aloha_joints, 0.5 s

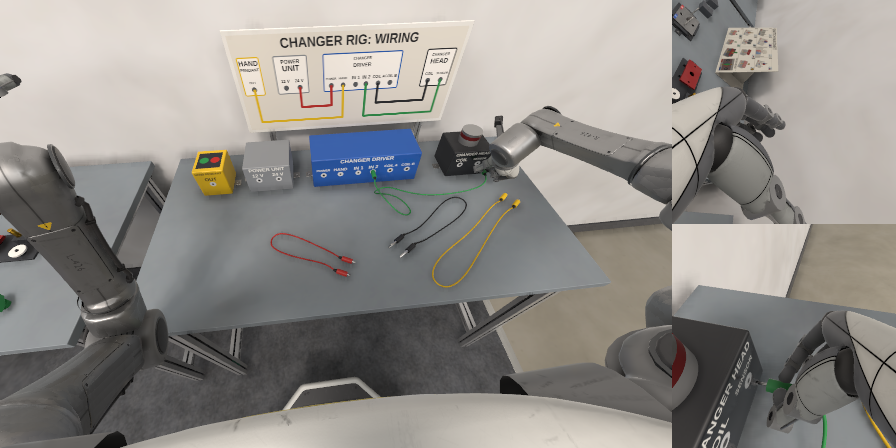R joints 49 69 -59 71 -130 59 -48, 711 -550 50, 53 19 -82, -5 -97 -25, 0, tips 18 40 122, 19 62 123, 7 49 67, -11 47 60. L joints 28 17 14 141 -17 -94 119, 557 450 441, 100 -6 5, -8 -95 31, 104, tips 9 10 133, 25 -112 135, 7 -113 135, -11 -113 131. Torso joints 756. Base. Head -7 53. Camera 129 -10 626, 60 -7 -80, -12 -99 0
[0.481, 0.300, 0.238, 2.468, -0.303, -1.638, 2.081, 1.00, 0.009, 0.010, 0.133, 0.025, -0.112, 0.135, 0.007, -0.113, 0.135, -0.011, -0.113, 0.131, 0.848, 1.209, -1.037, 1.234, -2.262, 1.028, -0.843, 0.00, 0.018, 0.040, 0.122, 0.019, 0.062, 0.123, 0.007, 0.049, 0.067, -0.011, 0.047, 0.060, 0.756, 0.000, 0.000, 0.000, -0.120, 0.923]

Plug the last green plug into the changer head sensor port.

[0.481, 0.301, 0.238, 2.468, -0.303, -1.639, 2.081, 1.00, 0.009, 0.010, 0.133, 0.025, -0.112, 0.135, 0.007, -0.113, 0.135, -0.011, -0.113, 0.131, 0.855, 1.202, -1.037, 1.211, -2.243, 1.019, -0.884, 0.00, 0.020, 0.051, 0.117, 0.021, 0.051, 0.118, 0.007, 0.049, 0.067, -0.011, 0.047, 0.060, 0.756, 0.000, 0.000, 0.000, -0.119, 0.922]
